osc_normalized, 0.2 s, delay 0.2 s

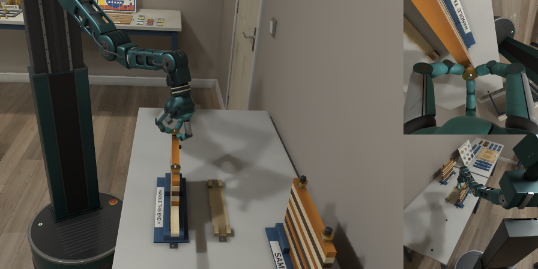R 600 199 227, -25 -4 -97, -96 -15 25, 23, tips 0 -22 136, 16 9 136, -16 10 136. Base. Camera 1570 -326 864, -73 47 -50, 52 85 6

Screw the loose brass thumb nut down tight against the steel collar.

[-0.002, 0.012, -0.001, 0.002, -0.001, -0.626, 0.89, 0.000, 0.009, -0.001, 0.000, 0.000, 0.000, 0.001, -0.007, -0.001, 0.000, 0.000, 0.000]
